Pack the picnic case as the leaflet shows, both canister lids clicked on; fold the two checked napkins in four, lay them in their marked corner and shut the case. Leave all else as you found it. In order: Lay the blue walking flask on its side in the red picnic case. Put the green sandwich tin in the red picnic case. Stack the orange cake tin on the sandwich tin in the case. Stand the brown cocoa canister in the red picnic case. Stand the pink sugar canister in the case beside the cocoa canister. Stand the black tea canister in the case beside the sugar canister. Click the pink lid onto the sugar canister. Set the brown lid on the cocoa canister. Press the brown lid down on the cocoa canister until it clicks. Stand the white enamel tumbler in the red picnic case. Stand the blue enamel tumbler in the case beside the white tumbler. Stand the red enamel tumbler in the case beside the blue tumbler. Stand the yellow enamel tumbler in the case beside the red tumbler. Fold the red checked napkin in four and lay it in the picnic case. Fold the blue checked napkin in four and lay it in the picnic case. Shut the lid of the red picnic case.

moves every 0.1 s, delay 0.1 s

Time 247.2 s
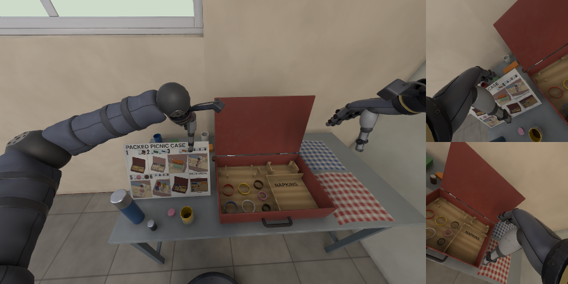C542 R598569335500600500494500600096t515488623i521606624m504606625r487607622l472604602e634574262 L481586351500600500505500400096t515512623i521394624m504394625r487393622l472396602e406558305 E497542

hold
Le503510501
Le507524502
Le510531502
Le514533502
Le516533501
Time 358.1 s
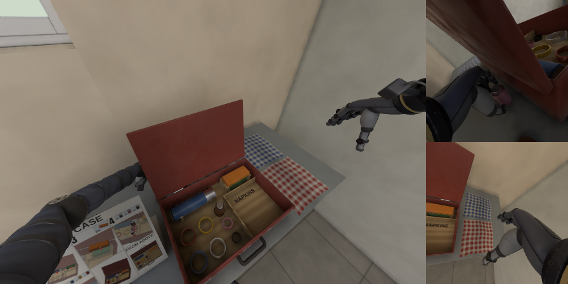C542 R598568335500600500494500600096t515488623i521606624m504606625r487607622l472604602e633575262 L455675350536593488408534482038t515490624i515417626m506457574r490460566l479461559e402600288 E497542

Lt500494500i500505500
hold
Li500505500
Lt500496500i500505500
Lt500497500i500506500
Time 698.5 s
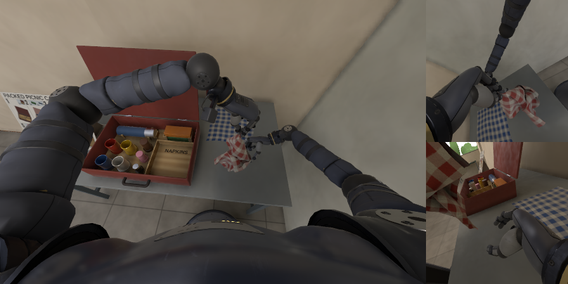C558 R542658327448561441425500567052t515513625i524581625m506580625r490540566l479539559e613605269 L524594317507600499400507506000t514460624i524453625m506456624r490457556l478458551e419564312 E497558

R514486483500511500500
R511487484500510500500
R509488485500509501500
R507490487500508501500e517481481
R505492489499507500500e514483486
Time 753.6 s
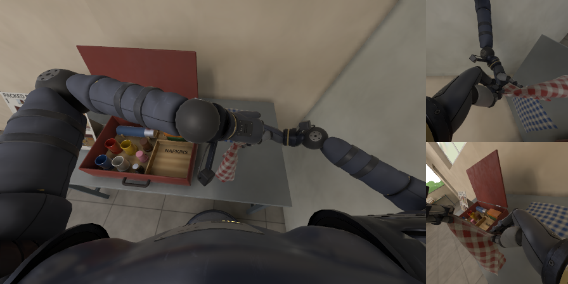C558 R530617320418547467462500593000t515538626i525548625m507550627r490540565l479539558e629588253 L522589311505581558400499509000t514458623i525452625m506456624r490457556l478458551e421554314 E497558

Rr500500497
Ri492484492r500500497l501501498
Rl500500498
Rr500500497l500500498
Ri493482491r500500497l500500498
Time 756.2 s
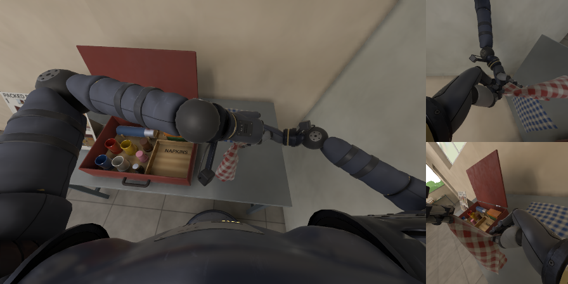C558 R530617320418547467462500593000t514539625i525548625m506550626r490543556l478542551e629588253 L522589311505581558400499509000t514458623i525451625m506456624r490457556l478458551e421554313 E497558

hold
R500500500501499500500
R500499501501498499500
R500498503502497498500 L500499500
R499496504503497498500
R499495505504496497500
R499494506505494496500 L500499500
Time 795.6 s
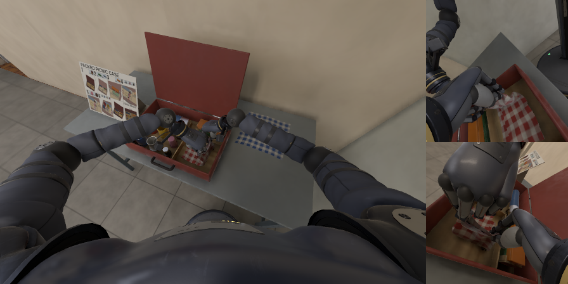C558 R494654347495600494411498545000t514540625i525548625m506550626r490543556l478542551e584606297 L483649327510599508408506539000t514459624i525452625m506458623r490457556l478458551e396589289 E497558

R490509503 L488510504501500502500
R490509503500500499500 L488511505501500503500
R490510503 L488512504501500503500
R491510504501500499500 L489512504501500502500
R491511504501500499500 L489512504501500502500
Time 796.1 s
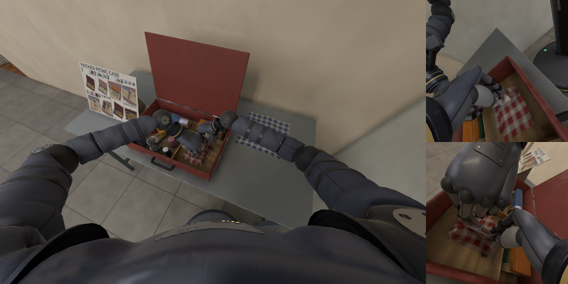C558 R488659349496600494411500545000t514540625i525548625m506550626r490543556l478542551e577607298 L477655329506599509408502539000t514459623i525452625m506458623r490457556l478458551e394590288 E497558

R490510504500500499500 L489512504501500502500
R491510504500500499500 L489513504501499503500
R491510503501500498500 L490513504
R492511503 L491513504501500502500
R491510504500500499500 L491512504501500502500
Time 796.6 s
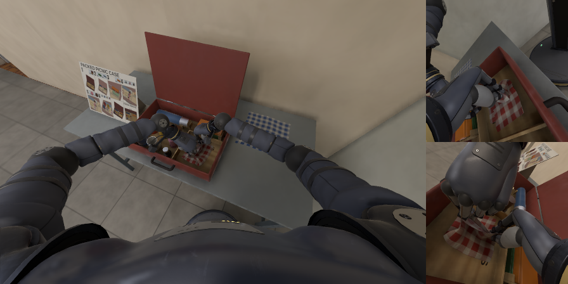C558 R483665351499600495411502545000t514540625i525548625m506550626r490543556l478542551e570608299 L471662332502599511408498538000t514458623i525452625m506458623r490457556l478458551e394592287 E497558

R492509504500500499500 L491512504501500503500
R492508503 L492512503
R493509503500500499500 L493512503501500502500
R494509503500500499500 L493511502501500502500
R494508503501500499500 L493510502501500502500
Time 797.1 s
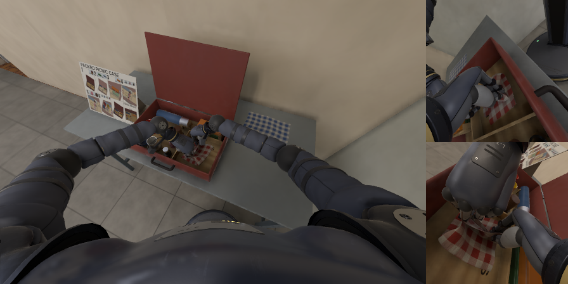C558 R479671353501600494411503545000t514540625i525549625m506550626r490543556l478542551e563609300 L466668334498599513408494538000t514458623i525452625m506458623r490457556l478458551e395593286 E497558

R494507502501500499500 L494509502501500502500e500499501
R495506502500500499500 L494508502
R496506502500500499500 L495507502500499501500
R496505502500500499500 L496507501500499501500
R498503501 L498504501501500501500
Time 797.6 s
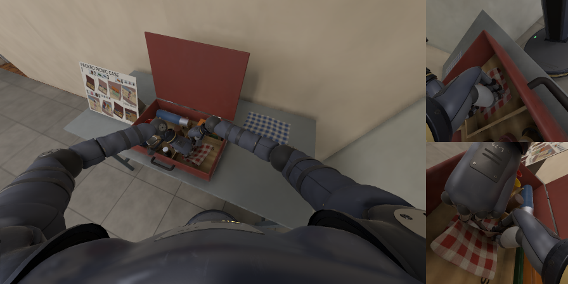C558 R476674354503600495411505545000t514540625i525549625m506550626r490543556l478542551e558609300 L463672335496599513408491537000t514458623i525452625m506458623r490457556l478458551e396594286 E497558

hold
hold
hold
hold
hold
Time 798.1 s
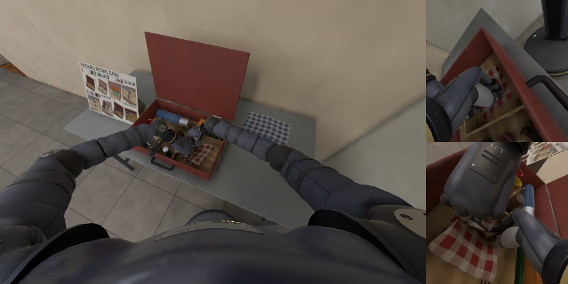C558 R476675354503600495411505545000t514540625i525549625m506550626r490543556l478542551e558609300 L463673335495599514408490537000t514458623i525452625m506458623r490457556l478458551e396594286 E497558

hold
Rt505536482i493483492m498482489 Lt505470484m498510493
Rt504523489i496493496m499492493r500499502l500499501 Lt503482491i497507496m500501497r500501502l500501501
Rt502499498i500509500m500510498r500498506l501498505 Lt501503499i499491500m501485502r500501503l501501503
Rt501483499i500520500m500520499r500499506l500499505 Lt500517502i499481501m501479503r500501506l501502507
Rt500479501i499520500m501520500r500499504l500499504 Lt500521502i498482500m501480502r500501505
Ri499516500r500500502 L500500500t500518502i498485499m499480501l500501504
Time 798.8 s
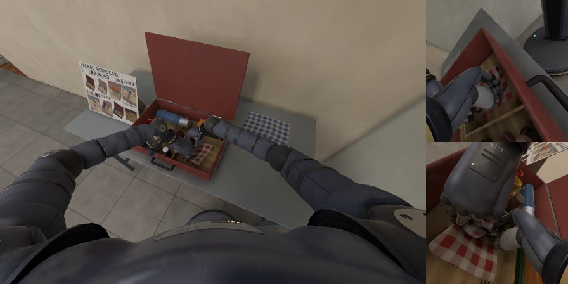C558 R476675354503600495411505545015t515533624i525562625m506564625r490541562l478540556e558609300 L463673335495599514408490537012t515466624i524438626m507441625r490459561l479460556e396594286 E497558

Rt500493500i499506499m500504500r500500502l501500502 Lt500506500i499495499m499491500r500500502
Rt500499500i500501500r500500502 Lm499497501r500500502l500500502
Ri500499500r500500502l501500502 Lt500498499i501502500m500502500r500500502
Rr500500502 Lt500499500r500500502
hold
Rr500499501 Lr500501501
Rl500500501
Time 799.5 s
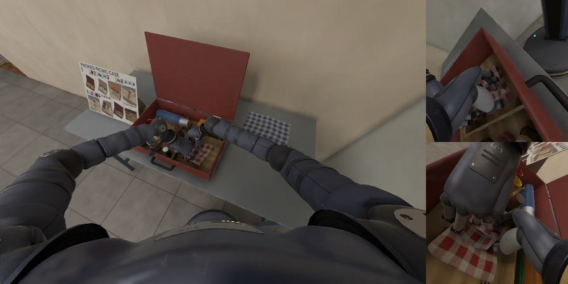C558 R476675354503600495411505545035t515522624i524572625m506572625r490540566l479539559e558609300 L463673335495599514408490537031t515476624i524431625m506431625r490460566l478461560e396594286 E497558

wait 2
R499500500501500502500t500505500i500496500m500496500 L499499500500500501500t500495500i500504500m500504500
R498499501502500504500 L499499500501500503500
R498499501503500505500t500505500i500496500m500496500 L499499501502499505500t500497499i499500500m500501500
R498498501503500506500t500503499i500499500m500499500 L499499501502499505500t501487497i499505499m500506498r500500498l501500498
R497498502504500508500t501513496i499494498m500494498r500501498l500500498 L499499500502499505500t500496499i500501500m500502500r500499500l501500500
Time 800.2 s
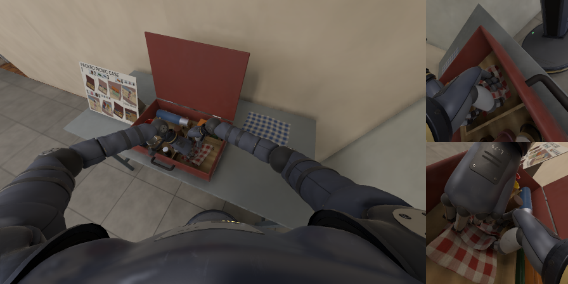C558 R474674355496600498411497545025t515528624i524567625m506567625r490540566l478539560e560610299 L462673336489598516408484536020t516469623i523434625m506435625r490460565l479461559e396593287 E497558

R497498502505500509500t500503500i500498500m500499500r500500499l501500500 L498499501502499506500t501490498i500505499m500505499r500499498l500500498
R497498502505501509500t501511497i499494499m500495498r500500498l501500498 L498498501502499507500t499507502i500499501m500498501r500500501l500500501
R496499502504501509500t499494502i501501501m500501501r500500501l500500501 L498498500503499507500
R496499502504500509500t500501500i500499500m500498500 L498499500503499507500
R497498502505500509500t500505499i500498500m500496500r500501498l500500498 L498498501503500507500r500500501
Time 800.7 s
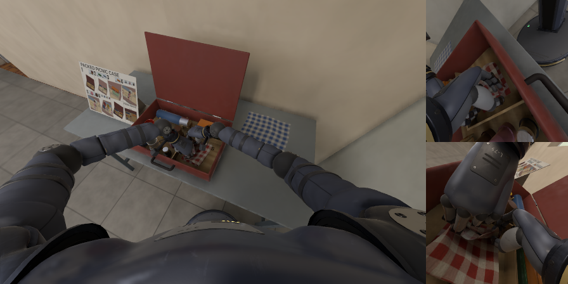C558 R472673357479598507413478544016t515533623i523563625m506564624r490540566l478539559e563613295 L460672336477595520410471534021t515471625i523435626m506435625r490460565l479461559e396591289 E497558

R497498501505500509500t501507498m500496499r500500497 L499498501503500506500
R497498501504500509500t500503500m500498500r500500497 L499498501502499506500
R496498501t500498501r500500497l501501498 L498498500501499504500
R496498502t500497501i500501500m500501501l501501498 L498498501
R495498502t500497501r500501498l500501498 L497498501
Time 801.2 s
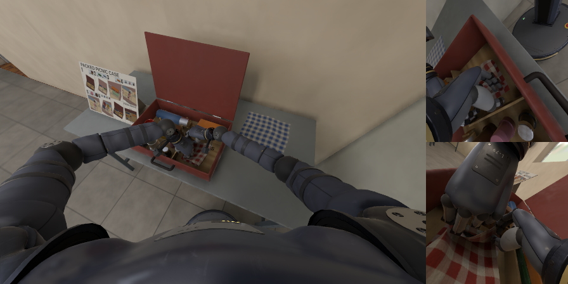C558 R469672358468594512416466543008t516537623i523561624m506561624r490541561l479540555e563615293 L459671337469592523413463532022t515472625i523435626m506435625r490460566l479461559e397589290 E497558

R497499501t499491502i501504501m500505501r500500502l500500503
Rl500500503
R500499500
Rt500498500i500501500r500500502l500500502
R500500500r500500502
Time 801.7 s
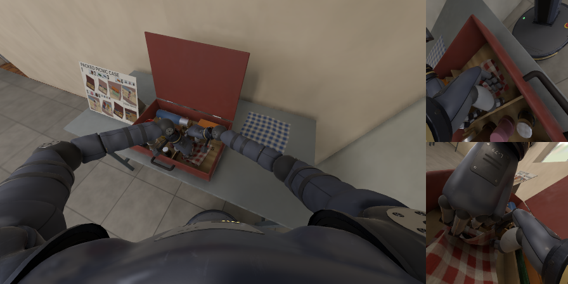C558 R469671358468594512416466543021t515529625i524565625m506565625r490541564l478540558e563615294 L459671337469592523413463532022t515472625i523435626m506435625r490460566l479461559e396589290 E497558

Rr500500502l500499501
Rr500500502
hold
Rl501499501 Lm498508500
Lm498513494
Lm499513494
Lm500513493
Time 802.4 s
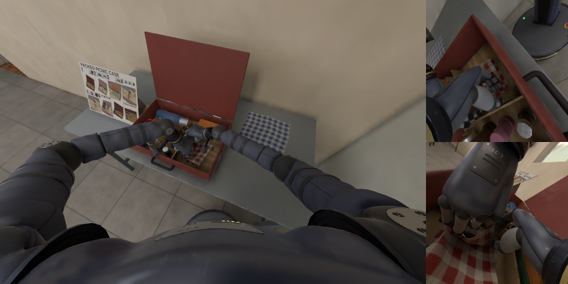C558 R469672358469594512416467543021t515529624i524565625m506565625r490541566l479539560e563615294 L459671337469592523413463532018t515472625i523435626m504442624r490460566l479461559e397589290 E497558

Lm501511492
hold
hold
hold
Lm500501499
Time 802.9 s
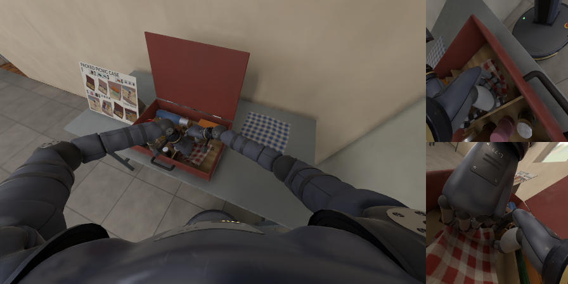C558 R469672358469594512416467543021t515529624i524565625m506565625r490541566l479539560e563615294 L459671337469592523413463532011t515472625i523435626m505458613r490460566l479461559e397589290 E497558

hold
hold
hold
hold
R500493500 L500495500
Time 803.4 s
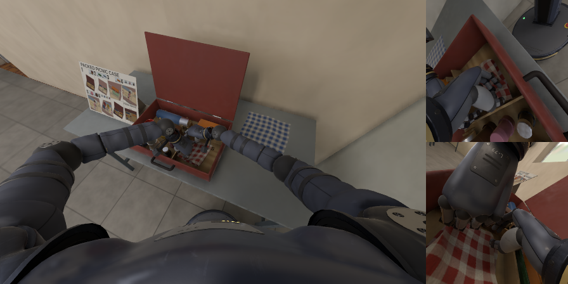C558 R469672358469594512416467543021t515529624i524565625m506565625r490541566l479539560e563615293 L459671337469592523413463532010t515472625i523435626m505459612r490460566l479461559e397589290 E497558

R501485500 L500491500
R502480500 L501488500
R502479499 L501487499
R503478498 L501486499
R504477498 L501485500
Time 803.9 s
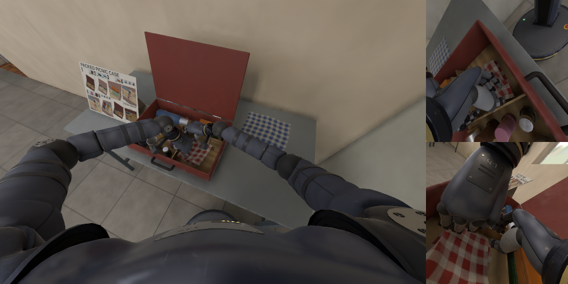C558 R469663358468594512416466543021t515529624i524565625m506565625r490541566l479539560e566614294 L459665337469592523413463532010t515472625i523435626m505459612r490460566l479461559e395587291 E497558

R506475497 L500484500501500499500
R509473496499500499500 L501483499501501498500
R512473495499499498500 L501482498502501497500
R514473494499499497500 L501481498503501496500
R517474493499499497500 L502480498503501496500
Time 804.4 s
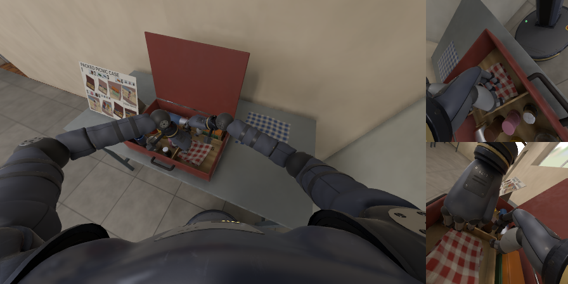C558 R475648355471595511415469543021t515529624i524565625m506565625r490541566l479539560e575611295 L459655336473593527412466532010t515472625i523435626m505459612r490460566l479461559e391583289 E497558

R520476493499499497500 L503479498503501495500
R524478493499499497500 L503479497503501495500
R525481493499500497500 L504481497503501496500
R516489496499500498500 L503488498502501497500
R506497499
